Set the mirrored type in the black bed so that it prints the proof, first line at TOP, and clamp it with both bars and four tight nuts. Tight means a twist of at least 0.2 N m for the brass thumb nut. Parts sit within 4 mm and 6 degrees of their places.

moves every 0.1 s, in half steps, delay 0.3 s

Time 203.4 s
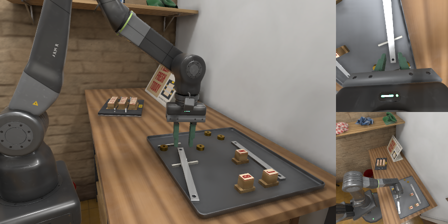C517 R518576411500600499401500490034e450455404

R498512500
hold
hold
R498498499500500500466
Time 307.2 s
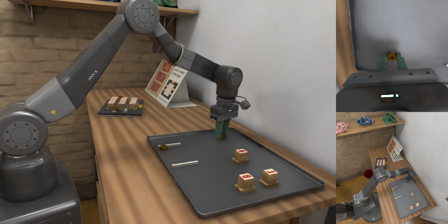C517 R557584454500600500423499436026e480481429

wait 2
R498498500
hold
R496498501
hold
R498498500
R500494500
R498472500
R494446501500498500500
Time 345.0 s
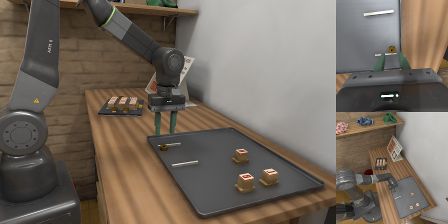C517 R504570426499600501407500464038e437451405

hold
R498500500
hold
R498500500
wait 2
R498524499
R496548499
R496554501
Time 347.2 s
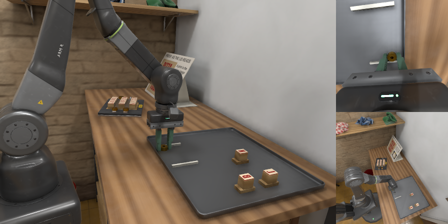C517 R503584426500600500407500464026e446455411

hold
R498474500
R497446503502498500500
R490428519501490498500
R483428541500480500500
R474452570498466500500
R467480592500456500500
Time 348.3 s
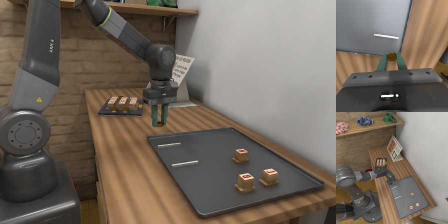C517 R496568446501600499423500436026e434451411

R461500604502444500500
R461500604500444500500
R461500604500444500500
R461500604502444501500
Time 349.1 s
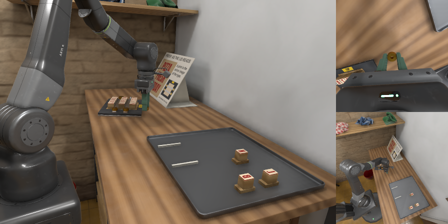C517 R480568491500600500496500400026e432457431

R463498601502444501500
R463500601502444501500
R463500601502444500500
R461498602500446500500
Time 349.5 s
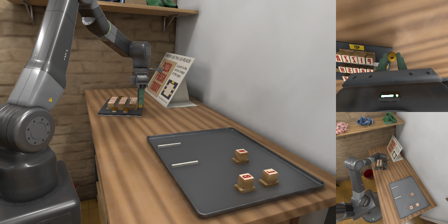C517 R472568513500600499537499407026e430464444

R461498602500446500500
R463498601502444501500
R462498600502446501500
R462498600502450500500
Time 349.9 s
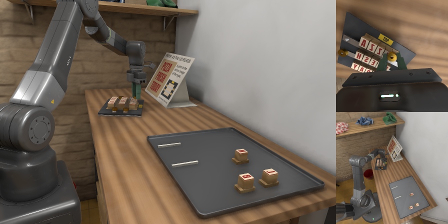C517 R464569536501600499571499430026e428473459

R464504597502462500500
R467510586500476500500
R480522554
R490530525502496501500
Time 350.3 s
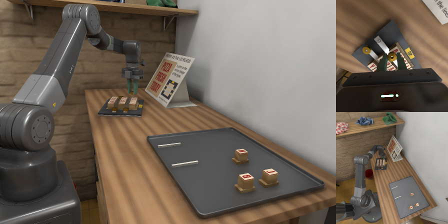C517 R456569557500600500592499460026e425487473

R497520505
hold
hold
hold
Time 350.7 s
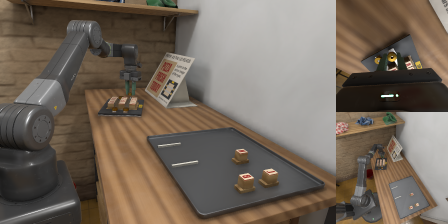C517 R453574566500600500594500465026e424496479

hold
hold
R501498496
hold
R501496496
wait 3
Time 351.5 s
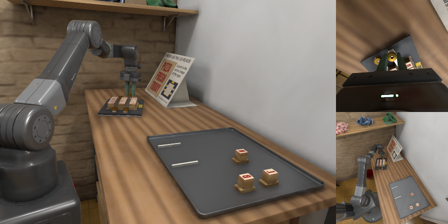C517 R453574565500600500594500465026e424496479

hold
R499502496
R499504496
R500506498
R500506498
R499506496
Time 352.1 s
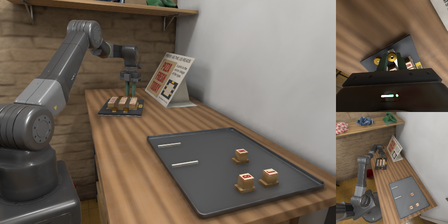C517 R453575565500600500594500465026e424496479

R499506496
R500504498
R500502498500528498500
R500500498500576498500
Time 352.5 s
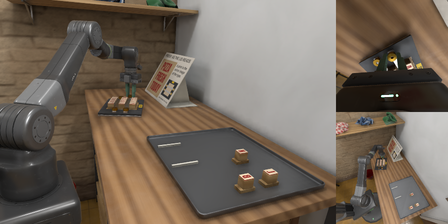C517 R453577565500600500594500465026e424496479

R499500496500608500500
R500498498502618500500
R500500498500622500500
R500500498500622500500
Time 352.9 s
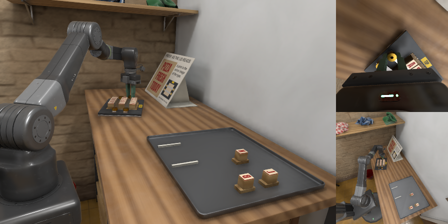C517 R453578565500600500567500426026e424497480

R500500498502622500500
R500500498502622500500
R500500498500622500500
R500500498500622500500
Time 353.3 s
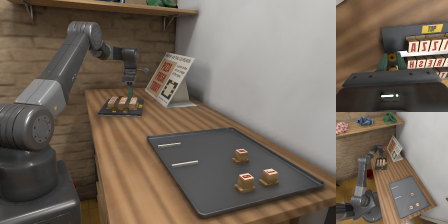C517 R453578565500600500484500401026e424497480

R500500498502622500500
R500500498502620500500
R500500498500620500500
R500500498500622500500
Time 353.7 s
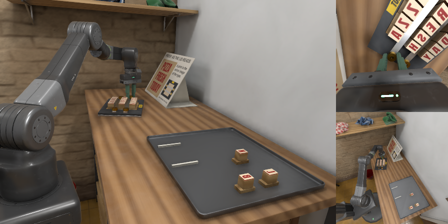C517 R453578565500600500413500451026e424497480

R500500498500622500500
R500500498500622500500
R500500498502622500500
R500500498502622500500
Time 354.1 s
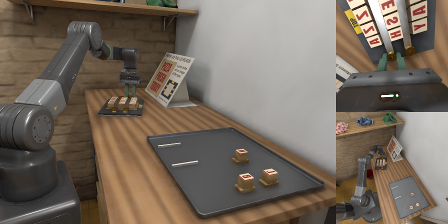C517 R453578565500600500412500547026e424497480

R500500498500622500500
R500500498500622500500
R500500498500622500500
R500500498500622500500
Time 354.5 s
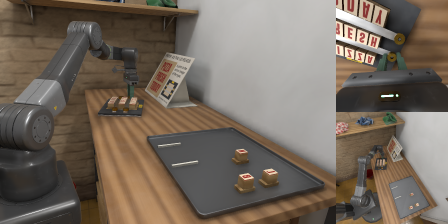C517 R453578565500600500472500596026e424497480

R500500498500620500500
R500500498500620500500
R500500498500622500500
R500500498500622500500
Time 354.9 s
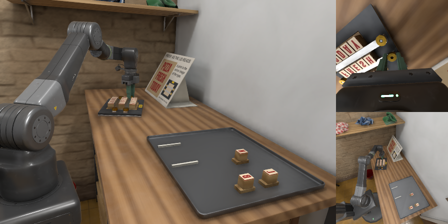C517 R453578565500600500557500582026e424497480

R500500498500596500510
R500500498500548500508
R500500498500488500500
R500500498500428500500
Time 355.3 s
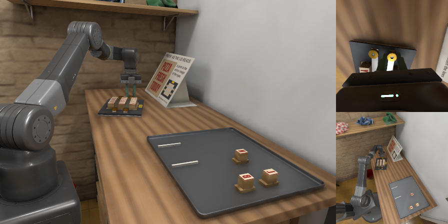C517 R453578565500600500599500513026e424497480

R500500498500390500500
R499498496500378500500
R499496496500378500500
R499496496500378500500
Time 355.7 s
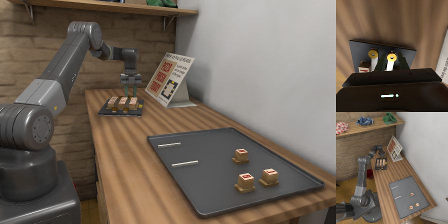C517 R453578565500600500586500551034e424497480

R500496498500378500500
R500496498500378500500
R500498498500378500500
R499498496500378500500
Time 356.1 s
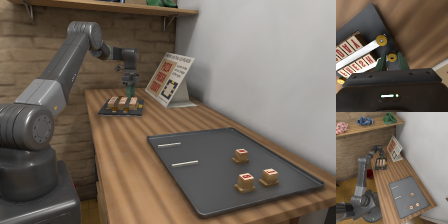C517 R453578565500600500514500599034e424497480

R499498496500378500500
R500498498500378500500
R500498498500380500500
R499498496500380500500
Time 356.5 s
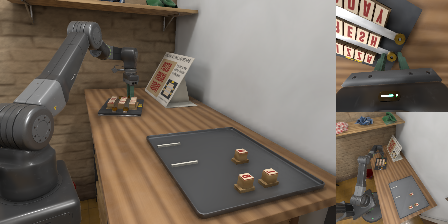C517 R453578565500600500431500572034e424496480

R499498496500378500500
R500498498500378500500
R500498498500378500500
R500498498500378500500
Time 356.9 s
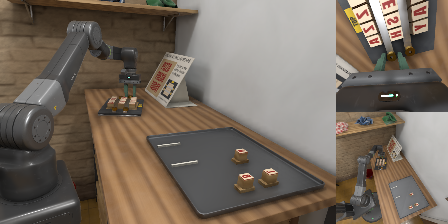C517 R453578565500600500402500480034e424496480

R499498496500378500500
R499498496500380500500
R500496498500380500500
R500496498500378500500
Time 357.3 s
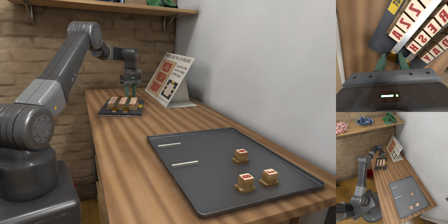C517 R453578565500600500455500411034e424497480

R500498498500378500500
R499498496502378500500
R499498496502378500500
R500496498500378500500
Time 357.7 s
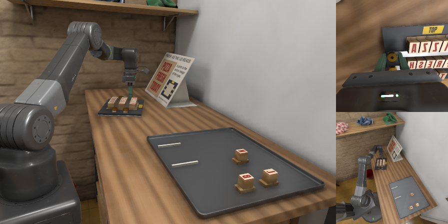C517 R453578565500600499531499405034e424497480

R500498498500406500467
R500500498500452500500
hold
hold
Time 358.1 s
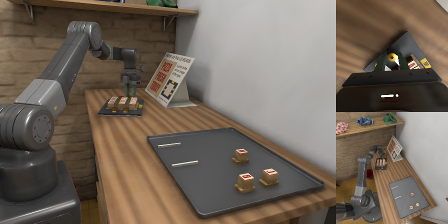C517 R453578565500600500591500459034e424497480

hold
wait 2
R500498498500550500500
R500498498500600500500
R500498498502620500500
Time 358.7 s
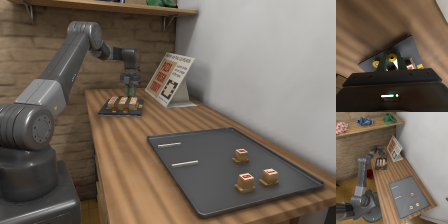C517 R453578565500600500593500464026e424497480

R500498498500622500500
R500498498500622500500
R500498498500622500500
R500498498500620500500
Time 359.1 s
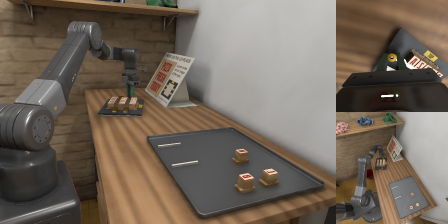C517 R453578565500600500549500413026e424497480

R500498498500620498500
R500498498500622498500
R500498498502622500500
R500498498502622500500
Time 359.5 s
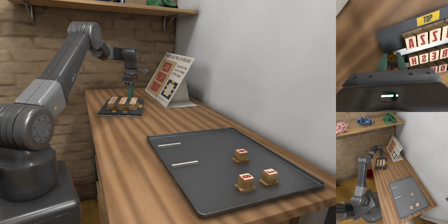C517 R453578565500600500463500407026e424497480

R500498498500622500500
R500498498500622500500
R500498498502622500500
R500498498502622500500
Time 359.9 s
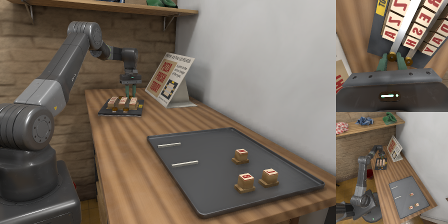C517 R453578565500600500402500482026e424497480

R500498498500622500500
R500498498500620500500
R500498498500620500500
R500498498500622500500
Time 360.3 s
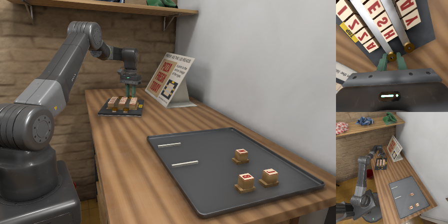C517 R453578565500600500418500557026e424497480

R500498498500622498500
R500498498500622498500
R500498498500622500500
R500498498502622500500
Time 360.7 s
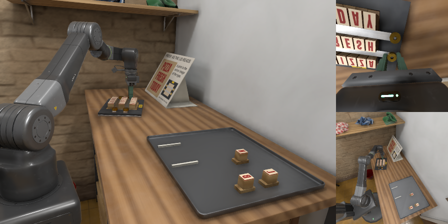C517 R453578565500600500494500600026e424497480

R500498498502622500500
R500498498500622500500
R500498498500614500510
R500498498502572500508
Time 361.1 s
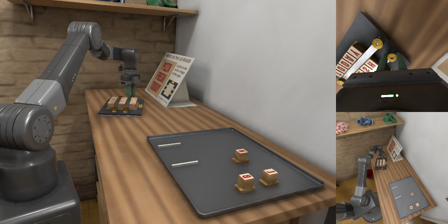C517 R453578565500600500574500567026e424497480

R500498498502520500500
R500498498500456500500
R499498496500404500500
R499498496500382500500
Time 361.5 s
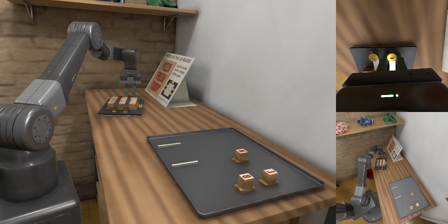C517 R453578565500600500600500509034e424497480

R499496496500378500500
R500498498500378500500
R500498498500378500500
R500496498500378500500
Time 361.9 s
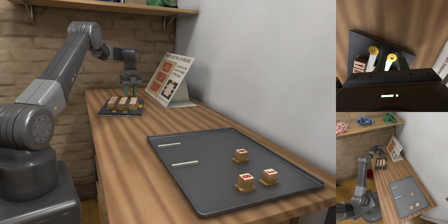C517 R453578565500600500564500577034e424497480

R499496496500380500500
R499498496500380500500
R500498498500378500500
R500498498500378500500
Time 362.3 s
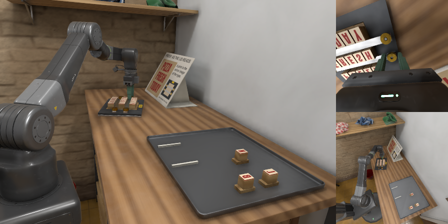C517 R453578565500600500491500600034e424497480

R499498496500378500500
R499498496500378500500
R500498498500378500500
R500498498500380500500
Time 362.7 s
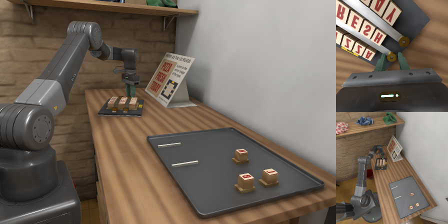C517 R453578565500600500416500555034e424497480

R500498498500380500500
R499496496500378500500
R499496496500378500500
R500496498500378500500
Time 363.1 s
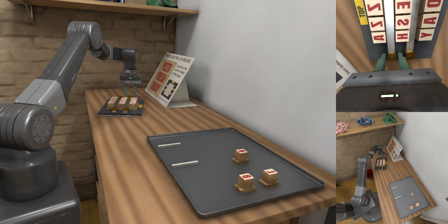C517 R453578565500600500405500469034e424497480

R500498498500378500500
R500498498500378500500
R499498496500380500500
R499498496502380500500
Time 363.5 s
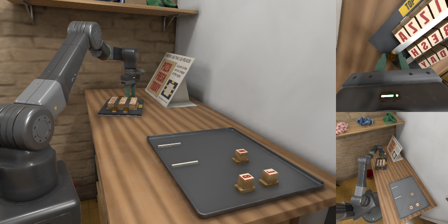C517 R453578565500600500465500406034e424497480

R500496498502378500500
R500496498500378500500
R500498498500386500467
R500498498500428500500
